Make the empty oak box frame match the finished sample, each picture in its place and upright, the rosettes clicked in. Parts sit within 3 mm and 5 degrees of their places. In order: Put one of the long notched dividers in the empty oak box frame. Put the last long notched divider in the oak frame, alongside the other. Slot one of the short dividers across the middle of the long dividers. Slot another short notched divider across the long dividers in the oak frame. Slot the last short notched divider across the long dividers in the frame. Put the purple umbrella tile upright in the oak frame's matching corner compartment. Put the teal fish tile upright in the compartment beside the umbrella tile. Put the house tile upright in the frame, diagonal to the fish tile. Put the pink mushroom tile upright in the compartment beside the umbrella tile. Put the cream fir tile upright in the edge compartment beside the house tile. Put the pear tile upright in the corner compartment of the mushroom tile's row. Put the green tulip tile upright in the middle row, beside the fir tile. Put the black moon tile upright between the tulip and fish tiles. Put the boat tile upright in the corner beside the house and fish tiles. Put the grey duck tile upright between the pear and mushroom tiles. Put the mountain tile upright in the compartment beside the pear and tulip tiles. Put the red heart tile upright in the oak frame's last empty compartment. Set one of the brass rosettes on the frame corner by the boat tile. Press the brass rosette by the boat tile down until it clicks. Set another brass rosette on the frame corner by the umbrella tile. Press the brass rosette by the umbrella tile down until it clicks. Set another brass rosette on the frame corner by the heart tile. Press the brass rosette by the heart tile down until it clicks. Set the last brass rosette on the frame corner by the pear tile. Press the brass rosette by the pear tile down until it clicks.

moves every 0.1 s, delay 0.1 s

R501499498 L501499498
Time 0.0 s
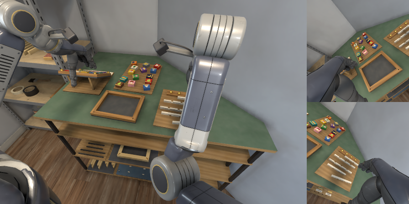C543 R526571339500600500527500596096t515488623i521606624m504606625r487607622l472604602e508587281 L433569362500600500473500404096t515512623i521394624m504394625r487393622l472396602e385569294 E515544

R501499499
R503496501502500501500
R505492503504501501500e506499505
R508488505506501501500e511499508 L501499499
R511483507508501502500e515498511
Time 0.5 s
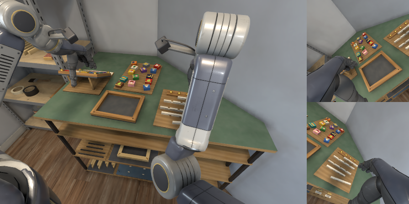C543 R527570340499600503528498596096t515488623i521606624m504606625r487607622l472604602e509587282 L433569361500600500473500404096t515512623i521394624m504394625r487393622l472396602e385569294 E515544

R514478508510501502500e520496514
R516474509511501502500e524496515
R517471509513501502500e528495516
R519468508514501502500e532496516
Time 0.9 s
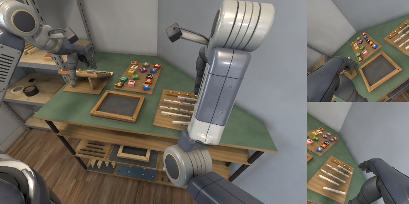C543 R532561344497599517529485594096t515488623i521606624m504606625r487607622l472604602e517586287 L433570362500600500473500404096t515512623i521394624m504394625r487393622l472396602e385569294 E515544

R520466506515501501500e538494516
R520465504515500500500e544493515
R519467502514499499500e546493512
R518470500513498498500e549492509
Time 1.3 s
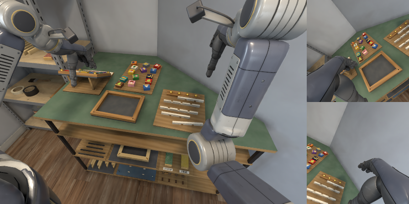C543 R540546349497593538530465589096t515488623i521606624m504606625r487607622l472604602e534583294 L433569362500600500473500404096t515512623i521394624m504394625r487393622l472396602e385569294 E515544

R516474498511497496500e553493505
R514479496509497495500e555491501
R512487494507496495500e555491496
R512496493503496495500e556492491
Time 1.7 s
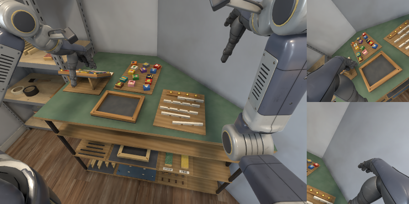C543 R547534349501585553525449582096t515488623i521606624m504606625r487607622l472604602e557579297 L433570362500600500473500404096t515512623i521394624m504394625r487393622l472396602e385569294 E515544

R512504492500496495500e557490485
R512512491497496495500e556490480
R514520490494497496500e552490476
R516527490491499497500e549489472
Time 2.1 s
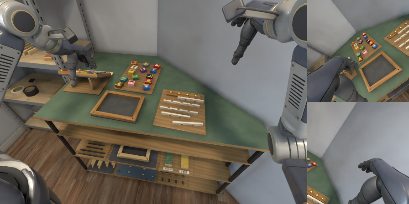C543 R552536346505584553515446583096t515488623i521606624m504606625r487607622l472604602e582574290 L433569362500600500473500404096t515512623i521394624m504394625r487393622l472396602e385569294 E515544

R517532488489499498500e543490470
R519536485487500500500e538490468
R520537483486502501500e536490466
R520537481485503502500e530489467
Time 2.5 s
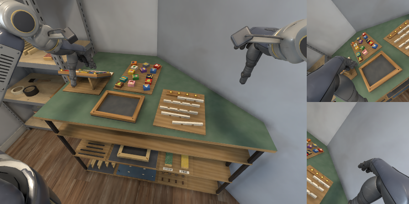C543 R559550341508592539513460591096t515488623i521606624m504606625r487607622l472604602e601570277 L433569362500600500473500404096t515512623i521394624m504394625r487393622l472396602e385569294 E515544

R519537479485503503500e525492468
R518534479486504503500e522492469
R517530480488505504500e517492472
R514525481489505504500e514495476
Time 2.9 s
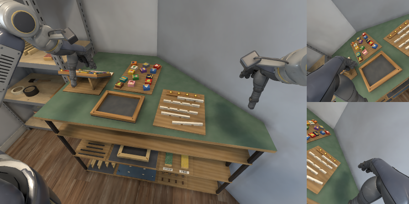C543 R567567332506598517519482596096t515488623i521606624m504606625r487607622l472604602e613566262 L433570362500600500473500404096t515512623i521394624m504394625r487393622l472396602e385569294 E515544

R512521482490504503500e510496481
R509516485492503503500e507496485
R506511489495502502500e505496488
R503506493497501501500
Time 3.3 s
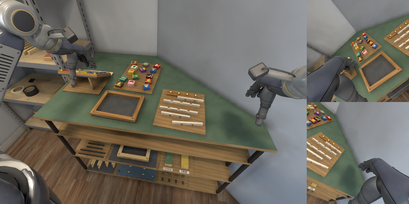C543 R572576324501600502526497597096t515488623i521606624m504606625r487607622l472604602e618564253 L433569362500600500473500404096t515512623i521394624m504394625r487393622l472396602e385569294 E515544

R501502497499501501500
hold
hold
hold
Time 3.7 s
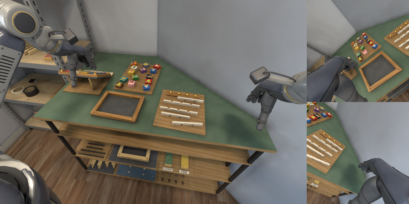C543 R573579323500600500527500596096t515488623i521606624m504606625r487607622l472604602e619564251 L433570362500600500473500404096t515512623i521394624m504394625r487393622l472396602e385569294 E515544

hold
hold
R501499498
R501499497
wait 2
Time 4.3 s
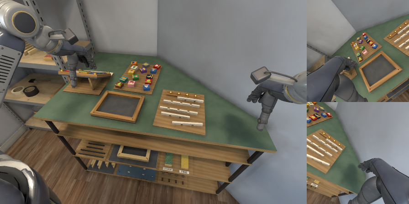C543 R573579322500600500527500596096t515488623i521606624m504606625r487607622l472604602e619564251 L433570362500600500473500404096t515512623i521394624m504394625r487393622l472396602e385569294 E515544

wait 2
Ri501500500r500494501l500499501
Ri502500500m501500500r500467498l502482507
Rm502500500r502438474l505451500
Ri502500500r502445453l507438474
Rr503469452l505457454
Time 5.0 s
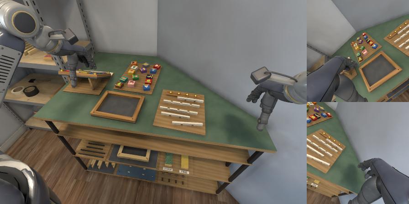C543 R573579322500600500527500596096t515488623i523605624m505606625r487570618l474582609e619564251 L433570362500600500473500404096t515512623i521394624m504394625r487393622l472396602e385569294 E515544

Rr501493472l503484459
Rr500499491l500499480
Rr500500498
R502503496500502500500t500507501i500490501m500492500r500501496l500501498 L500503495
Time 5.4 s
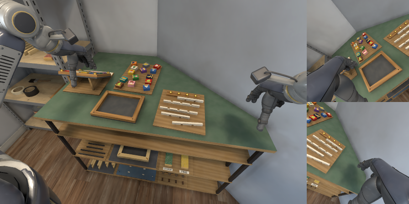C543 R573579322500600500527500596096t515488623i524605624m506606625r490539570l478538562e619564251 L433570362500600500473500404096t515512623i521394624m504394625r487393622l472396602e385569294 E515544

R506511489500506500500t500512501i500485501m500488500 L501510487
R513522480500511500500t500513501i500487500m500488500 L503520475
R521533470500518500500t500513500i500489500m500488500e509509466 L505532462
R525540463500522500500t500513500i500488500m500488500e509506457 L505539454
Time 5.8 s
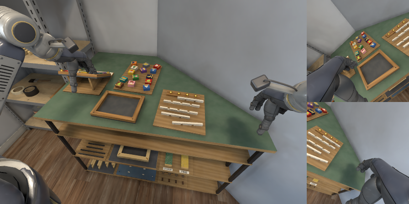C543 R576584318500600500536500593079t515499624i524591625m506595625r490540566l478539560e620568246 L433575356500600500473500404096t515512623i521394624m504394625r487393622l472396602e384574290 E515544

R526542462500523500500t500513500i500487500m500488500e505515458 L505541453
R522537467500520500500t500512500i500488500m500488500e500520466 L505536459
R516527477499514500500t500511500i500488500m500488500e498516477 L504526471
R510516487499508499500t500509500i500488500m500488500e499508486 L502515483
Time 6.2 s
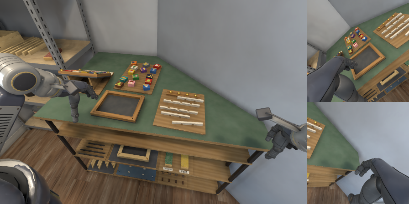C543 R587601303500600500564500576050t515514624i524577625m506581625r490540566l478539560e622574229 L435592338500600501473501404096t515512623i521394624m504394625r487393622l472396602e383591274 E515544

R504507494t500509500i500495500m501488500 L500506493
R500501498500501500500t500510500i500494500m501495500 L500501498
Rt500503500m500495500
Rt500504500m500497500
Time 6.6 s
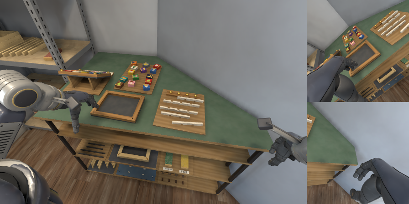C543 R589606300500600500570500571026t515526625i524567626m507567625r490540566l478539560e622576225 L436596333500600500473500404096t515512623i521394624m504394625r487393622l472396602e384596270 E515544

Rt500503499i500498499m500497499
Rt501510497i499495498m500495498r500500498l501500498
Rt500501500i500499500m500499500r501500500l501500500 L499499498
Rt500505499i499498500m500497499r500500499l501500499
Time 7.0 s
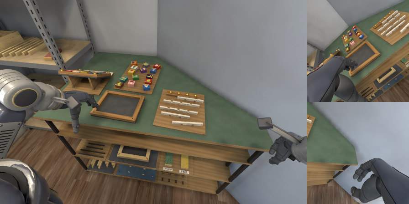C543 R589606300500600500570500571016t515531623i524562625m507563625r490540566l478539559e622576225 L436596333500600500473500404096t515512623i521394624m504394625r487393622l472396602e384595270 E515544

Rt501508498i499496499m500496499r500500497l500500497
Rt500498501i500502501m500501501r500500501l500500501
Ri501504501 L500500499
Rt499493502r500500502l500500502
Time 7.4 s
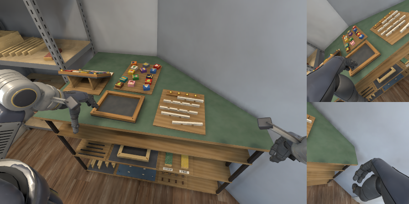C543 R589606300500600500570500571007t516537622i523559624m506560624r490540564l479539557e622576225 L436596333500600500473500404096t515512623i521394624m504394625r487393622l472396602e384595269 E515544

B505499506
Rm500501500 B514498519
B525497533
B535496545
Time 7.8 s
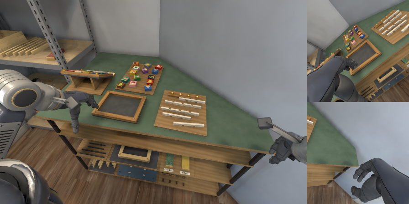C543 R589605300500600500570500571017t515531624i524563625m506563626r490540566l479539560e622576226 L436596333500600500473500404096t515512623i521394624m504394625r487393622l472396602e384596271 E515544

B543496555
B549496564
B553496570
B554495572
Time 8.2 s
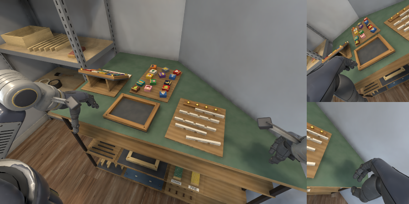C543 R589606300500600500570500571018t515531624i524563625m507563625r490540566l478539560e621576225 L436596333500600500473500404096t515512623i521394624m504394625r487393622l472396602e383596270 E515544

B554495571
B552496568
B547496563
B540496554
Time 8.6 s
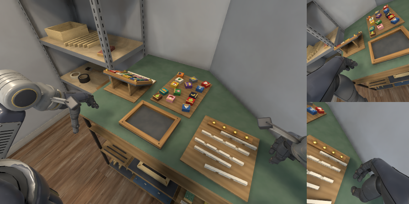C543 R589606300500600500570500571018t515531624i524563625m507563625r490540566l478539560e621576225 L435596333500600500473500404096t515512623i521394624m504394625r487393622l472396602e383595269 E515544

B532497542
B523498529
B512498516
hold
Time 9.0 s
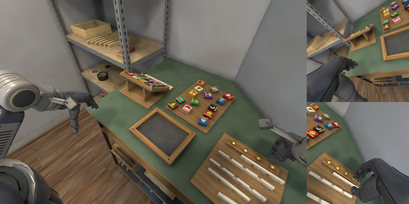C543 R589606299500600500570500571018t515531624i524563625m507564625r490540566l479539560e621576223 L435596332500600500473500404096t515512623i521394624m504394625r487393622l472396602e383596268 E515544

hold
hold
hold
hold
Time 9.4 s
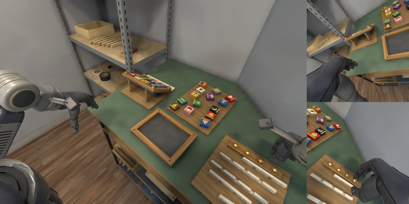C543 R589605300500600500570500571018t515531624i524563625m507563625r490540566l479539560e622576225 L436596333500600500473500404096t515512623i521394624m504394625r487393622l472396602e384596270 E515544

hold
hold
hold
E498501
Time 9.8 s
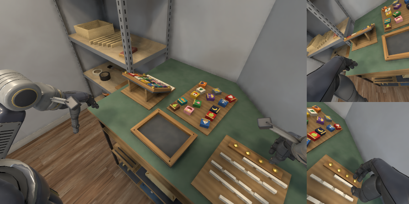C543 R589606300500600500570500571018t515531624i524563625m507564625r490540566l479539560e622576225 L436596333500600500473500404096t515512623i521394624m504394625r487393622l472396602e384595269 E515544

E481509
R500500500 E452522
E422536
E405543
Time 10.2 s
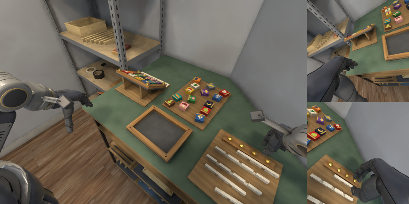C545 R583605307500600500565500576018t515531624i524563625m507564625r490540566l478539560e622575235 L428595329500600500480500402096t515512623i521394624m504394625r487393622l472396602e381595261 E511546

E410541
E436529
hold
hold
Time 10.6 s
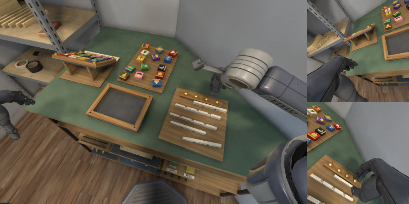C555 R548601337500600500532500595018t515531624i524563625m507564625r490540566l478539560e610572284 L396592300500600500518500402096t515512623i521394624m504394625r487393622l472396602e377591220 E489555

hold
hold
hold
hold
R501509498
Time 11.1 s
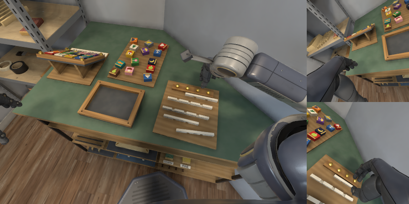C556 R543601340500600500527500596018t515531624i524563625m507564625r490540566l478539560e608571290 L393591295500600500522500403096t515512623i521394624m504394625r487393622l472396602e377591215 E487557

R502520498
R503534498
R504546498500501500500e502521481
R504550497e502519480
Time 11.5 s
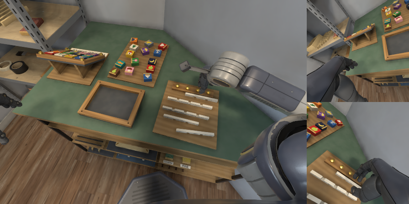C556 R544613339500600499527500596018t515531624i524563625m507564625r490540566l479539559e608577286 L393591295500600500522500403096t515512623i521394624m504394625r487393622l472396602e377591215 E487557

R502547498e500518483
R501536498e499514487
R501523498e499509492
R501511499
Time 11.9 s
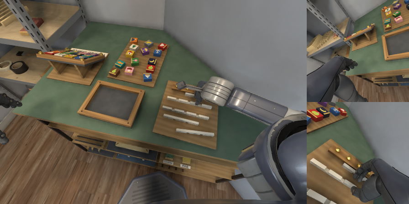C556 R545631339500600499528500596018t515531624i524563625m507564625r490540566l478539559e608584278 L393591295500600500522500403096t515512623i521394624m504394625r487393622l472396602e377591215 E487557

hold
hold
R500489499
R497478501
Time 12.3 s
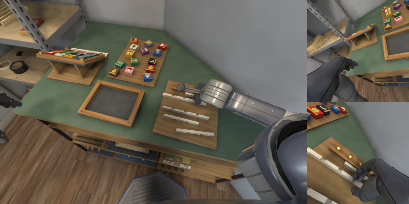C556 R545632339500600500528500596018t515531624i524563625m507563625r490540566l479539559e608585278 L393591295500600500522500403096t515512623i521394624m504394625r487393622l472396602e377591215 E487557

R481474508
R466478516500499500500e476496550
R459497520e470501549
R462517518e469509536 L500500500
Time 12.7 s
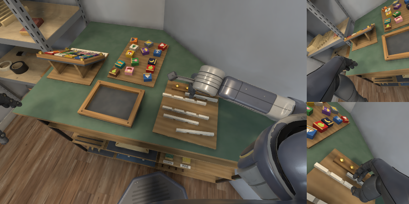C556 R534623344500600500527500596018t515531624i524563625m507563625r490540566l478539559e603584290 L392591295500600500522500403096t515512623i521394624m504394625r487393622l472396602e377591215 E487557

R477524510501500500500e480512516
R492521503e493509502
R500513499
hold
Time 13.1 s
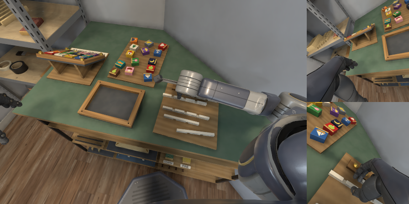C556 R526632348500600500527500596018t515531624i524563625m507563625r490540566l479539559e594587299 L393591295500600500522500403096t515512623i521394624m504394625r487393622l472396602e378591215 E487557

R501500499
hold
hold
hold
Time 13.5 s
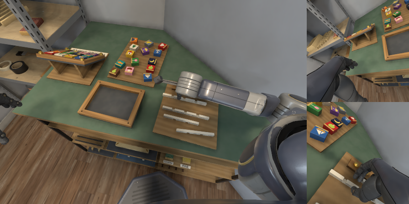C556 R526633348500600500527500596018t515531624i524563625m507563625r490540566l479539559e594588299 L393591295500600500522500403096t515512623i521394624m504394625r487393622l472396602e377591215 E487557

R501506498
R501512498
R501512499
R501509499
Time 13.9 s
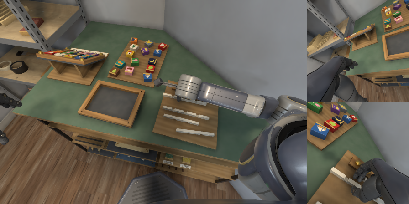C556 R526636348500600500527500596018t515531624i524563625m507563625r490540566l479539559e594589298 L393591295500600500522500403096t515512623i521394624m504394625r487393622l472396602e377591215 E487557

hold
R501506499499500500500
hold
hold
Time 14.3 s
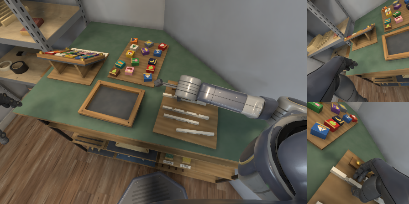C556 R526636349500600500527500596018t515531624i524563625m506563625r490540566l479539559e594590298 L393591296500600500522500403096t515512623i521394624m504394625r487393622l472396602e378591215 E487557

R501504499t500503500i500496500m500496500
R501502499t500504500i500495500m500495500
Ri500495500m500495500
R500500499t500505500i500494500m500495500
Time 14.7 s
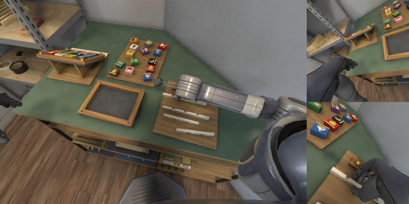C556 R526636348500600500527500596013t515532624i524561626m506559625r490540566l479539559e594590298 L393591296500600500522500403096t515512623i521394624m504394625r487393622l472396602e377591215 E487557

R500490498t500504500i500494500m500495500
R499477499t500504500i500493500m500495500e499489509
R492461504t500504499i499497499m500498499e492483520
R482452511500500499500t501512496i498495497m499495497r500500498l500500498e481480532
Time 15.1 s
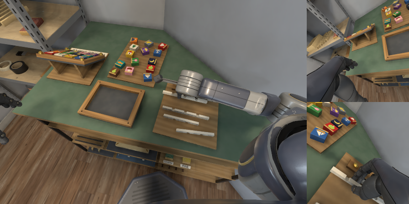C556 R525629348500600500527500596007t515534625i525555627m507556626r490540566l479539559e594588299 L393591295500600500522500403096t515512623i521394624m504394625r487393622l472396602e377591215 E487557

R466457521t503521492i498492496m499492495r500500497e463480542
R451467528500500498500t503522491i498490496m499490494r500500497l501500497e449479546
R443475529500500498500i498489496m499489495r500500497e441478542
R440479525500500498500r500500497l501501498e438479533
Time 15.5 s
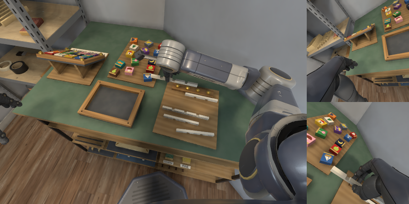C556 R508612359502600500527500596004t515536624i524556626m506556625r490540563l479539557e579579316 L393591295500600500522500403096t515512623i521394624m504394625r487393622l472396602e377591215 E487557

R437484518m499489495r500500497l501501498e436483524
R435491510501500498500r500500497l500500498e434485516
R435501499501500498500r500500497l500500498e434490508
R437510488501499498500e437497500
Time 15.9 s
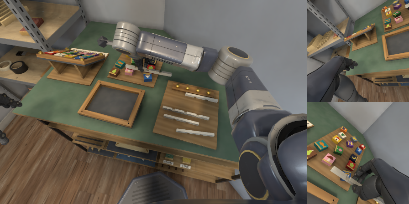C556 R480607366505600499527500596004t515536624i524556626m506556626r490540560l479540554e551571328 L393591295500600500522500403096t515512623i521394624m504394625r487393622l472396602e378591214 E487557

R441519477r500501498l500501498e441504493
R446525471501500499500e444508487
R452529471501500499500e451508484
R459530474500500499500m500489494r499501499l500501499
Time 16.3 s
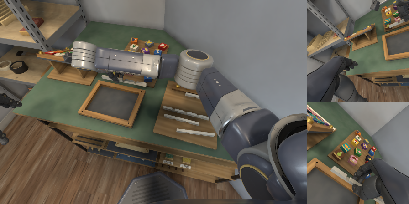C556 R455616356508600499527499596004t515536624i524556626m506556626r490541557l479541552e524571325 L393591295500600500522500403096t515512623i521394624m504394625r487393622l472396602e378591214 E487557

R476528484
R492523494
R500514499r500501499
hold
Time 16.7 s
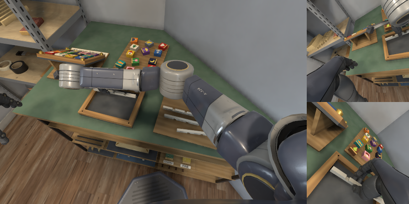C556 R445628350510600499527499596004t515536624i524555625m507556625r490542557l478542551e512575320 L393591295500600500522500403096t515512623i521394624m504394625r487393622l472396602e378591215 E487557

hold
hold
R501503499500501498500
R501508499499502496500
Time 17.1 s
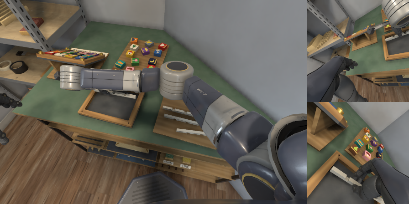C556 R445628350509600499527499596004t515536624i524555625m507556625r490542556l478542551e512576319 L393591295500600500522500403096t515512623i521394624m504394625r487393622l472396602e378591215 E487557

R501510499
R502510500500501499500
R502509500
R501506499
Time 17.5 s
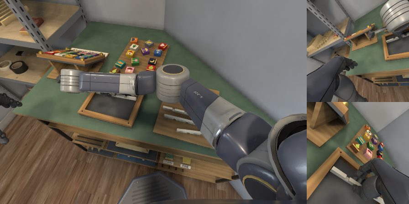C556 R446633351513599498529498596004t515536624i524555625m507556625r490542556l478542551e510577318 L393591295500600500522500403096t515512623i521394624m504394625r487393622l472396602e378591215 E487557

R501503499
hold
hold
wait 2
R501499499500500499500
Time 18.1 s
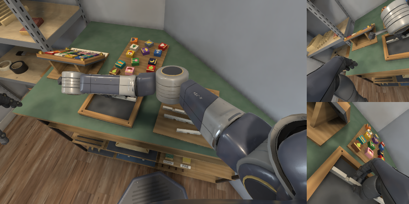C556 R445634350513599498529498596004t515536624i524555625m507556625r490542556l478542551e509578317 L393591295500600500522500403096t515512623i521394624m504394625r487393622l472396602e378591215 E487557

R500499499
R500499500500500501500
R500500500501500503500
R502501499501500504500
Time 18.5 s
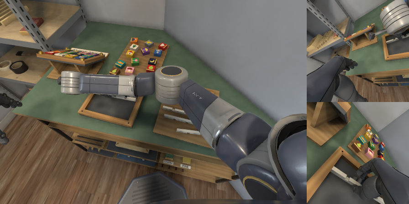C556 R445634351513599498529498596004t515536624i524555625m507556625r490542556l478542551e509578317 L393591295500600500522500403096t515512623i521394624m504394625r487393622l472396602e378591215 E487557

R502502499501499504500
R502502499501500504500
R502501499501500503500
R502501499501500503500
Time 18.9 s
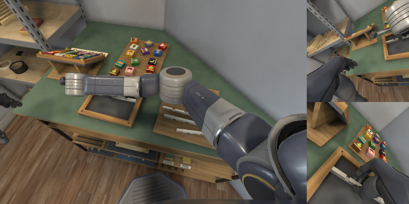C556 R445635351507600500529498596004t515536624i524555625m507556625r490542556l478542551e512580318 L393591295500600500522500403096t515512623i521394624m504394625r487393622l472396602e378591215 E487557

hold
hold
R501499499
Rt504521492m498489494r500501500
Rt503516495i498492497m499491496
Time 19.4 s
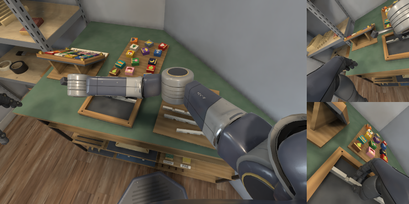C556 R445636350505600500529498596004t515536624i524555625m507556625r490542556l478542551e513581318 L393591295500600500522500403096t515512623i521394624m504394625r487393622l472396602e378591215 E487557

Rt501505499i499497499m500497499
Rt500499500i500501500m501501500r500499500
Rt500498500i500502500m500502500
Rt500498500i500504500m500504500
